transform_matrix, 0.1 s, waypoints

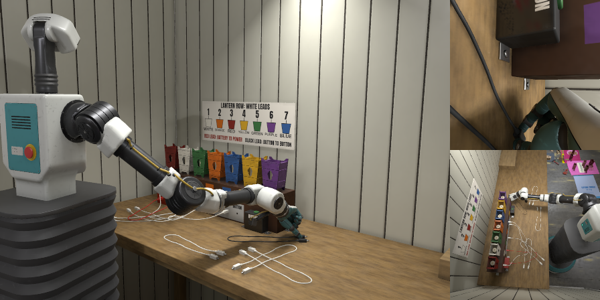R 546 -628 14, 27 -58 -77, 90 43 0, 2, tips 15 34 124, 16 58 126, 6 43 74, -10 40 66, -21 39 59. Base. Camera -829 -1026 530, 88 45 -14, 46 -89 0
matrix: -0.327 0.905 0.272 0.546 0.694 0.426 -0.581 -0.628 -0.641 -0.001 -0.767 0.014; gripper: 0.002; thumb: 0.015 0.034 0.124; index: 0.016 0.058 0.126; middle: 0.006 0.043 0.074; ring: -0.010 0.040 0.066; little: -0.021 0.039 0.059
base: 0.000 0.000 0.000

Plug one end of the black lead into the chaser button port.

matrix: -0.325 0.905 0.273 0.545 0.689 0.425 -0.587 -0.627 -0.647 -0.003 -0.762 0.023; gripper: 0.000; thumb: 0.017 0.055 0.116; index: 0.019 0.038 0.117; middle: 0.007 0.044 0.070; ring: -0.010 0.040 0.062; little: -0.020 0.040 0.056
